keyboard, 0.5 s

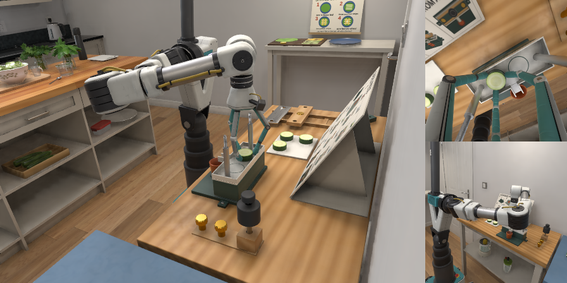R 59 451 822, 0 100 0, -100 0 -1, 45, tips 0 -29 199, 27 15 200, -24 13 199. Base. Camera 539, -3 44 89, 100 8 0

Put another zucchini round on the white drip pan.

> d3 r77 w3 e2 z4 thumb 0 -2 0 middle -1 1 0
